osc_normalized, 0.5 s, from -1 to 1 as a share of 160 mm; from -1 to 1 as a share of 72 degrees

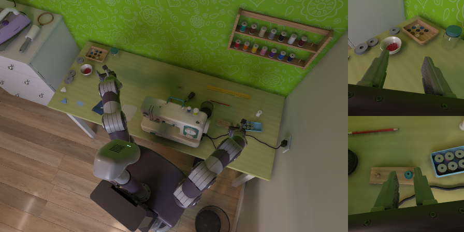R 586 -204 88, 63 31 -71, 43 -90 -1, 28. L 392 680 175, 29 86 -41, 87 -42 -27, 56. Base. Camera -65 -207 1464, 33 23 -92, 57 -82 -1

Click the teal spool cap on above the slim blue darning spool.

[0.009, 0.002, -0.075, 0.000, 0.000, 0.000, 0.41, 0.000, 0.000, 0.000, 0.000, 0.000, 0.000, -0.20, 0.000, 0.000, 0.000]
